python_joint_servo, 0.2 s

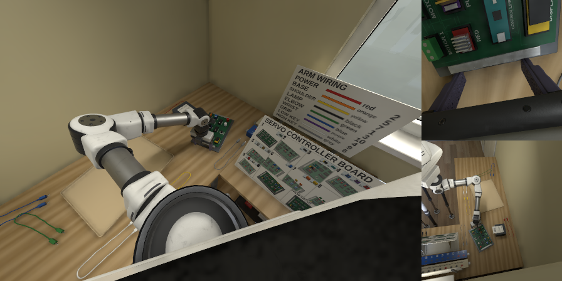R joints -41 94 114 112 96 66 -32, 669 -88 26, 0 0 -100, -64 -77 0, 84. Torso joints 688. Base. Head -15 55. Camera 240 -19 689, 56 -15 -82, -26 -97 0
arm.servo_j([-0.717, 1.637, 1.994, 1.960, 1.674, 1.152, -0.553])
arm.gripper.move(0.084)
torso.move(0.688)
base.move(0.000, 0.000, 0.000)
head.move(-0.262, 0.959)

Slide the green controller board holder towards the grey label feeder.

arm.servo_j([-0.697, 1.632, 1.990, 1.933, 1.665, 1.156, -0.545])
